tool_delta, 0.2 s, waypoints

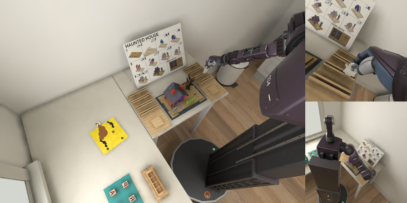R 401 835 773, -26 96 -5, -51 -9 85, 0, tips 12 35 104, 20 46 105, 5 46 105, -9 35 47, -18 35 43. Base. Camera 921, 3 86 51, 100 -3 0

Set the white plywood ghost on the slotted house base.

R541479488496496500500t507537476i495479489m499481488r500500500l500500500 B500500500
